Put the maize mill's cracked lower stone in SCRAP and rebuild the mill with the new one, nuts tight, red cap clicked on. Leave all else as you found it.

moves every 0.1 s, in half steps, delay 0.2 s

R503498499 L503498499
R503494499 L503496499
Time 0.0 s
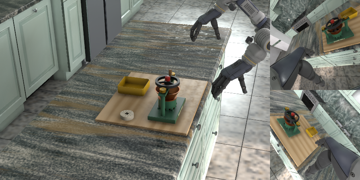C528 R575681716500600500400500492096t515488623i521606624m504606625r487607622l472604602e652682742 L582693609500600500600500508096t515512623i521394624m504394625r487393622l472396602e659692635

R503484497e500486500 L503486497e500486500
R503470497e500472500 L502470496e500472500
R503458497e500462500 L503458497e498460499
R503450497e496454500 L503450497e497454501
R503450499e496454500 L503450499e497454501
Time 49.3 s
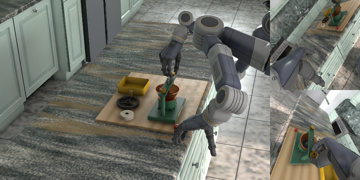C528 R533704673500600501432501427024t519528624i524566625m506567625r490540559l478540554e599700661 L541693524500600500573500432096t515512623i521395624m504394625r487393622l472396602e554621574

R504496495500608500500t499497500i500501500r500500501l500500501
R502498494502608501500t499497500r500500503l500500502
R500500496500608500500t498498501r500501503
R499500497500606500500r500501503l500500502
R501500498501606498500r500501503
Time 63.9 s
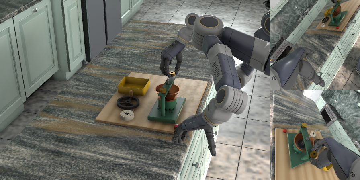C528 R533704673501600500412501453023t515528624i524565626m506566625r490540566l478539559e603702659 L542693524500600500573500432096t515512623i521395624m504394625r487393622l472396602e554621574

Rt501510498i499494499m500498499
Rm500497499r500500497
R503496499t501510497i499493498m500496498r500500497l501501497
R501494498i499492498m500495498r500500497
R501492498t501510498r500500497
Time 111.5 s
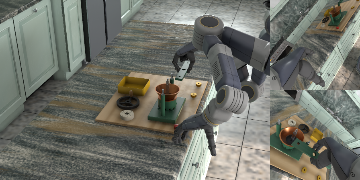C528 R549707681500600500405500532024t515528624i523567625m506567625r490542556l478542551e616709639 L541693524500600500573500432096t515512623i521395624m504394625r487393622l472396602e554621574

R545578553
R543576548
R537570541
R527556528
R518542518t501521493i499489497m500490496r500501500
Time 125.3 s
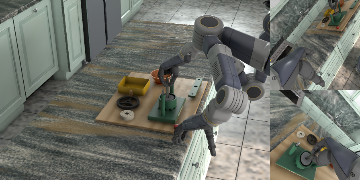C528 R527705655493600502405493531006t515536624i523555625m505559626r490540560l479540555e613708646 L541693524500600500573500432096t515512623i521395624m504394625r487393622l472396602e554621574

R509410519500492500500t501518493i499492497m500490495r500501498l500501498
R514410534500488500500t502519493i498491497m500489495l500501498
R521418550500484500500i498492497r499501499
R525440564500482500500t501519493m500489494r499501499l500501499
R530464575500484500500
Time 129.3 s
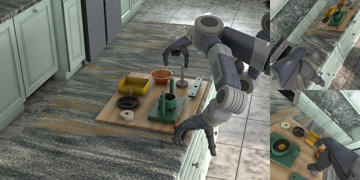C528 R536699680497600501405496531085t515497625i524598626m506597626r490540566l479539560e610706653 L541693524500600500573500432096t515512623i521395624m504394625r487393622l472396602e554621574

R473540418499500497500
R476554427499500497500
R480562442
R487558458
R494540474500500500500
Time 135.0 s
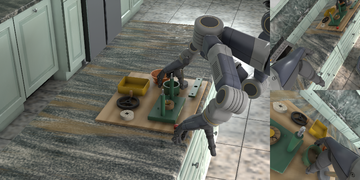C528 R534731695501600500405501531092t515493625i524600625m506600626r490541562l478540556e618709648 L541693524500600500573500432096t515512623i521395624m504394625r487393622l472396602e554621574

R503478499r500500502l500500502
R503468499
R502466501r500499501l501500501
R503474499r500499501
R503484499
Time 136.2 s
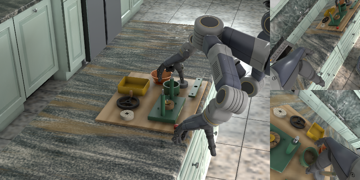C528 R534723695501600500405501531091t515493624i523601625m506598625r490540566l478539560e615708651 L541693524500600500573500432096t515512623i521395624m504394625r487393622l472396602e554621574

Rt500495499i494504499m500456458
Ri498503499m499478464
Ri497501499m500494480
Rm501498494
Rm501498495
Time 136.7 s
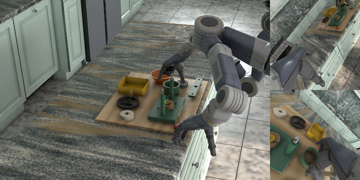C528 R534723695501600500405501531072t515488623i517604624m505546579r490540566l478539560e615708651 L541693524500600500573500432096t515512623i521395624m504394625r487393622l472396602e554621574

hold
R502492494
R501484487
R498470473
R495454459t500505501i500499500
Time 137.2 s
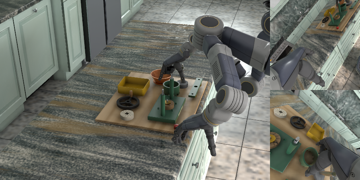C528 R534722694501600500405501531070t515488623i515601625m506544574r490540566l478539560e615708651 L541693524500600500573500432096t515512623i521395624m504394625r487393622l472396602e554621574

R493440448500502500500t500515501i500491500e485494511
R492432441t500516499i500490500
R490442435t500513495i500493498
R490460429500500500500t500511489i500491489
R489488426t500511484i500488482
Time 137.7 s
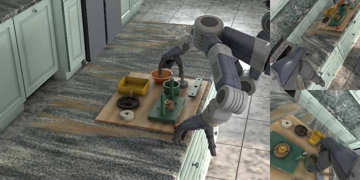C528 R531707679501600500405501532047t516505622i515590625m506544574r490540566l478539560e610706652 L541693524500600500573500432096t515512623i521395624m504394625r487393622l472396602e554621574

R490516425500502500500t501511488i501490485
R491542427t500506493i501492492
R490558435i501497498
R493564449t500502499
R497560464t501507498i501495498m500500499r500500499l501500499
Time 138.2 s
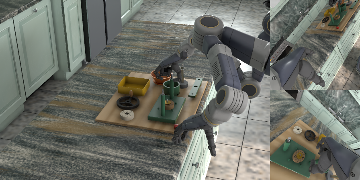C528 R527713659501600500406501533026t516518607i516575608m506544574r490540566l478539560e614708646 L541693523500600500573500432096t515512623i521395624m504394625r487393622l472396602e554621574

R499546480t500502500i500499500m501500500r500500499
R501528492t500506499i501493499m500500498r500500498l500500498
R502514496t500497501i500500501m500500501r500500501l500500501
Ri499502501r500500501l500500501
R503500499500502500500t500497501m500500501
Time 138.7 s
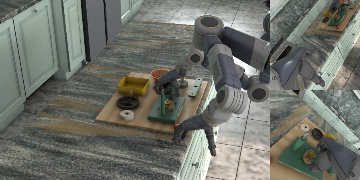C528 R527724654501600500406501533018t516524606i517569607m506544573r490540565l479539559e620709643 L541693524500600500573500432096t515512623i521395624m504394625r487393622l472396602e554621574

Ri500502500
hold
hold
R502508501
R501518503499498502500
R501530503
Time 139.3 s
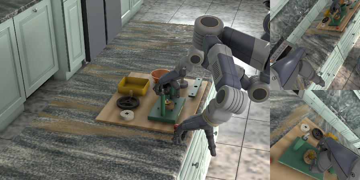C528 R527724654501600500406501534023t516521607i517573607m506544574r490540566l479539560e620709643 L541693523500600500573500432096t515512623i521395624m504394625r487393622l472396602e554621574

R502538501t501505499i500496500
R504530500i500495500
R503518499i500495500
Rt500502500i501495500
hold
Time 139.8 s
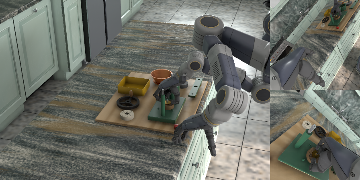C528 R527732654500600500406500533017t517525606i517569607m506544574r490540566l479539560e624710641 L541693523500600500573500432096t515512623i521395624m504394625r487393622l472396602e554621574

Rt500502501
Rt500503501
Rt500499500
Rt500502499i500497499m500500498r500500498l500500498
Rt500503499i500496499m500500497r500500497l501500497
Rm500500497r500500497
Ri501495499m500500497r500500497l501501497
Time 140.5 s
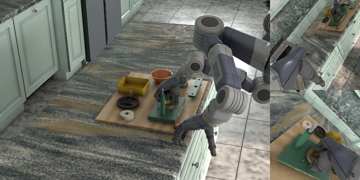C528 R526732654500600500406500533014t517526606i518566607m506544573r490540565l479539559e624710642 L541693523500600500573500432096t515512623i521395624m504394625r487393622l472396602e554621574

Rm500500497r500500497
Rm500500497r500500497l500500498
R504504502t500503499m500500497r500500497l500500498
R504500502
R504494502m500500497r500501497l500501498
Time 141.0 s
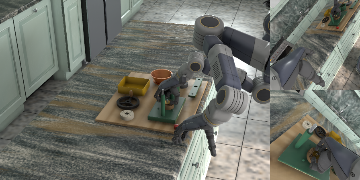C528 R526732654500600500406500533013t517527606i518566607m506544568r490540560l479540555e624710642 L542693523500600500573500432096t515512623i521395624m504394625r487393622l472396602e554621574

R502488501
R502476501t500503498m500500497l500501498
R500466500i500496498m500501498r499501499
R489460495t499501499i500497499m500501500r499502500l500501500
R471456490t500502499m500500502r500501501l500500501
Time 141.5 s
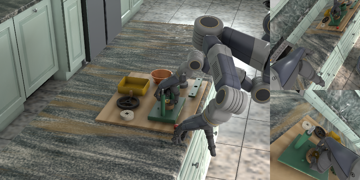C528 R527729654500600500406500533013t518527607i518565608m506544564r490541557l479541552e622710642 L541693523500600500573500432096t515512623i521395624m504394625r487393622l472396602e554621574

R449456483t500501501i500502501m500499511r500499509l501498508
R433464479r500498509
R452482485m500500506
Rm500501502l500500502
hold
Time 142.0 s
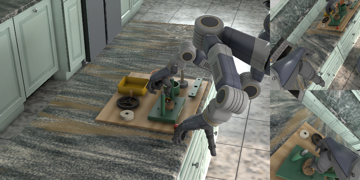C528 R514719651500600500406500533009t517530606i518564607m506543574r490540565l479539559e606706647 L541693524500600500573500432096t515512623i521395624m504394625r487393622l472396602e554621574

R504498500t500498500i499502500
Rt499491500i498509500
Ri499508500
hold
hold
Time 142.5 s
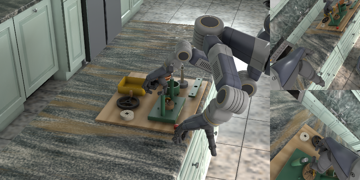C528 R514719651500600500406500533017t517524606i517570608m506544574r490540566l479539560e606706647 L542693523500600500573500432096t515512623i521395624m504394625r487393622l472396602e554621574

hold
hold
hold
hold
R509500504500496500500
R519502508500490500500
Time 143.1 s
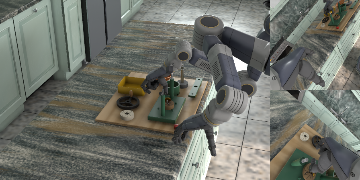C528 R513719651500600500406500533022t517521606i517573607m506544574r490540566l479539560e606706647 L541693523500600500573500432096t515512623i521395624m504394625r487393622l472396602e554621574

R530504512500482500500
R541508517500476500500
R546510519500474500500
R544508520500476500500
R533506516500482500500
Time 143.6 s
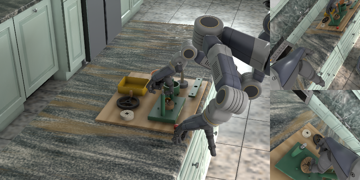C528 R522721654500600500401500516022t517521606i517573607m506544574r490540566l479539560e615708646 L542693524500600500573500432096t515512623i521395624m504394625r487393622l472396602e554621574

R520504508500488500500
R509502504
R504500500501498498500
R504500500
R503500499500500500500
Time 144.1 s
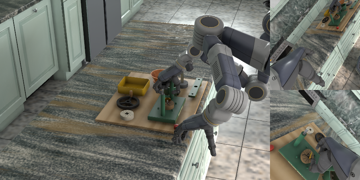C528 R527722657500600500400500506022t517521606i517573607m506544574r490540566l479539560e618709645 L541693524500600500573500432096t515512623i521395624m504394625r487393622l472396602e554621574

hold
hold
R503510499
R503522499
R503532499
R503534499499500502500
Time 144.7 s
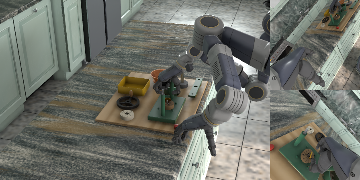C528 R527724657501600500400501506022t517521606i517573607m506544574r490540566l479539560e620709644 L541693524500600500573500432096t515512623i521395624m504394625r487393622l472396602e554621574

R504528500
R502516501
hold
R503500499
Rt500504500i500496500
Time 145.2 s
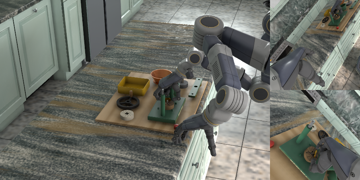C528 R527731657500600500400500505022t517521606i517573607m506544574r490540566l479539560e623710643 L541693524500600500573500432096t515512623i521395624m504394625r487393622l472396602e554621574

Rt500505500i500495500
hold
Rt501503500i501495500
hold
Rt501502500i500499500
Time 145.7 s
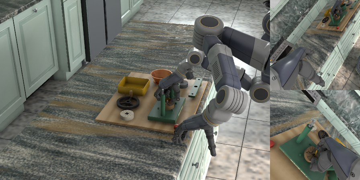C528 R527731657500600500400500505016t517525606i517568608m506544574r490540566l479539560e623710643 L541693524500600500573500432096t515512623i521395624m504394625r487393622l472396602e554621574

Rt500499499i500499499m500500499r500500499l500500499
Rt499502498i500496498m500500497r500500497l500500497
Rl501500497
Rt500504499i501495499m500500497r500500497
Rm500500497r500500497l501501497
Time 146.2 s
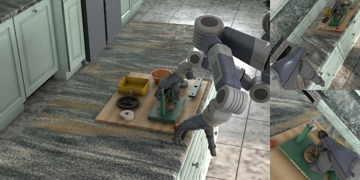C528 R527731657500600500400500505014t517526606i518565607m506544572r490540564l479539558e623710643 L541693524500600500573500432096t515512623i521395624m504394625r487393622l472396602e554621574

Ri501495499m500500497
Rt501503499m500500497r500500497l500500498
Rt500503499m500500497r500501497l500500498
hold
Rm500500497r500501497l500501498
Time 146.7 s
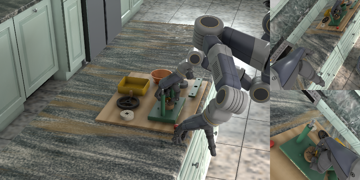C528 R527731657500600500400500505013t518527606i518566608m506544568r490540560l479540554e623710643 L541693524500600500573500432096t515512623i521395624m504394625r487393622l472396602e554621574

hold
Rm500500497r500501498l500501498
hold
hold
R502498501i501494498m500501499r499501499l500501500
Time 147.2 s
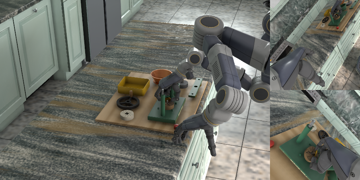C528 R527731657500600500400500505013t517527606i518566608m506544563r490542556l478541551e623710643 L541693524500600500573500432096t515512623i521395624m504394625r487393622l472396602e554621574

R502496501
R502490501
R502484501
R503478499
R501474498
R498468499
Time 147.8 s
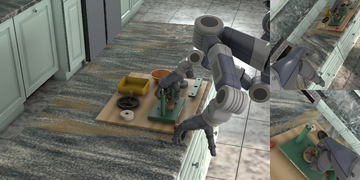C528 R527728657500600500400500505013t517527606i518565608m506545562r490542556l478542551e622710643 L541693524500600500573500432096t515512623i521395624m504394625r487393622l472396602e554621574

R493466497
R480468492
R466470488
R452478485503500499500
R442486483507502499500
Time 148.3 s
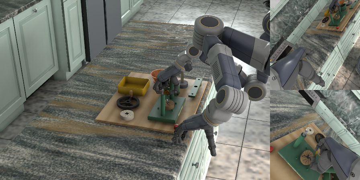C528 R524720656500600500400500505013t517527606i518565608m506545562r489542556l478542551e614708647 L542693524500600500573500432096t515512623i521395624m504394625r487393622l472396602e554621574

R437496479513508499500
R438506477520510499500
R438516477525512497500
R437520479529516497500
R438522477531516498500
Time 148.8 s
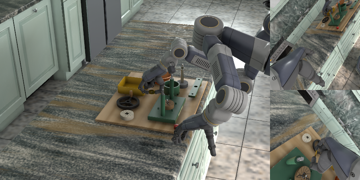C528 R507719651503599512401501511013t517527606i518565608m506545562r489542556l478542551e599702649 L541693524500600500573500432096t515512623i521395624m504394625r487393622l472396602e554621574

R440522478529514497500
R447524482525512497500
R452524485518508499500
R464526487511504500500
R473524491
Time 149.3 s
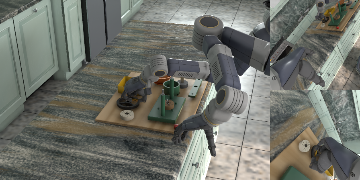C528 R490726647510593536403501525013t517527606i518565608m506545562r489542556l478542551e583693644 L541693523500600500573500432096t515512623i521395624m504394625r487393622l472396602e554621574

R485516494502502501500
R493508497
R496504498
hold
hold
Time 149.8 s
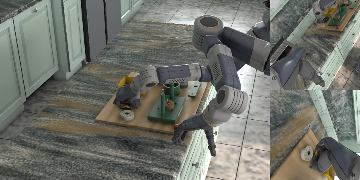C528 R484731645511591540404500527013t517527606i518565608m506545562r489542556l478542551e579690642 L541693523500600500573500432096t515512623i521395624m504394625r487393622l472396602e554621574

hold
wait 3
R502504501
R503510503
R503516503498498499500
R504520506
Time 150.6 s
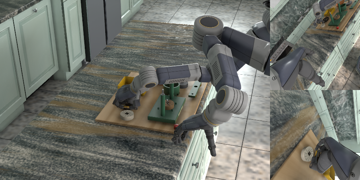C528 R484732645511591540404500527013t517527606i518565608m506545562r489542556l478542551e579690642 L541693523500600500573500432096t515512623i521395624m504394625r487393622l472396602e554621574

R503518503
R502512501
hold
R502502501
hold
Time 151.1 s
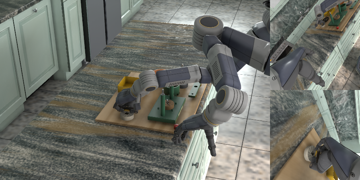C528 R484736646511591539403501526013t517527606i518565608m506545562r489542556l478542551e580691642 L541693523500600500573500432096t515512623i521395624m504394625r487393622l472396602e554621574

Rt500502499i500496498
Rt500501500i500498500
Rt500499500i500501500
Rt499498500i500502500
Rt499496500i500503500
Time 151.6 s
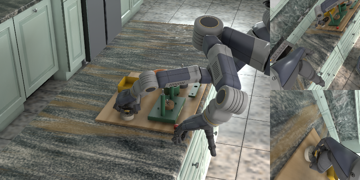C528 R484737646511591539403500526013t517527607i517566608m506545562r489542556l478542551e580691642 L541693523500600500573500432096t515512623i521395624m504394625r487393622l472396602e554621574

Rt500495501i500504500
Rt500495500i500507500m500499505r500500503l501498503
Rt500497499i499506499m500498507r500499504l500499503
Ri499505499m500499508r500498507l500499504
Ri499501500m500500506r500500504
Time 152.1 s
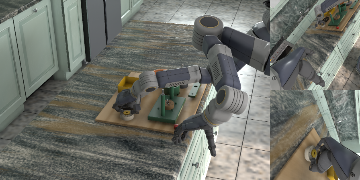C528 R484737646511591539403500526023t517521607i517572608m506544565r490542558l478541553e580691642 L541693523500600500573500432096t515512623i521395624m504394625r487393622l472396602e554621574

Ri500499500m500500505r500500504l501498504
Ri500498500
Rr500500502l501499503
Rr500500502
hold
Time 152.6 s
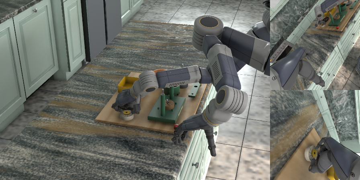C528 R484737646511591539403500526023t517520606i516573607m506543574r490541565l479539559e580691642 L541693523500600500573500432096t515512623i521395624m504394625r487393622l472396602e554621574

Rr500499501
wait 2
R503492499
R505482498
R509466499499500502500
R516454502497500503500
R536448508490502503500
R555446514486502503500
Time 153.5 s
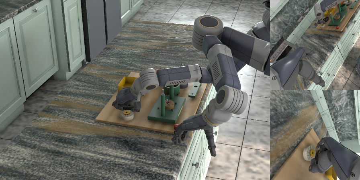C528 R485731646510592538403500526023t517520606i516573607m506543574r490540566l479539559e581692643 L541693523500600500573500432096t515512623i521395624m504394625r487393622l472396602e554621574

R573450517482502506500e549534522
R586458522478504506500
R592470523476504505500
R592482523476504505500
R590500522478504506500
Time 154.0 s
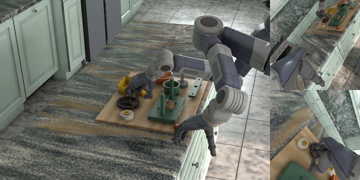C528 R502719649505597522404499529023t517520606i516573607m506543574r490540566l479539559e597702647 L542693523500600500573500432096t515512623i521395624m504394625r487393622l472396602e554621574

R586514522479504504500
R572522519481502503500
R556526512486502503500
R534522507493502501500
R516516504497500501500
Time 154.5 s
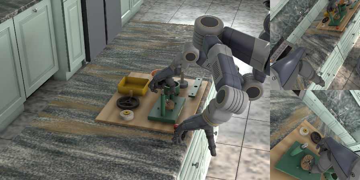C528 R524721654500600503405499531023t517520606i516573607m506543574r490540566l479539559e618709643 L542693524500600500573500432096t515512623i521395624m504394625r487393622l472396602e554621574

R506508500
hold
hold
hold
Rt500500501i500501502m500500501
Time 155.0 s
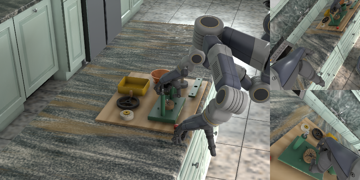C528 R528724655500600500405499532023t517520606i516573607m506543574r490540566l479539559e622710642 L541693523500600500573500432096t515512623i521395624m504394625r487393622l472396602e554621574

Rt501496509i500507511m499501512
Rt501485516i501520517m498511532
Rt500474515i503527513m499540546
Rt499474508i507522505m501559536
Rm502547518
Rt498492499i504503499m502527502
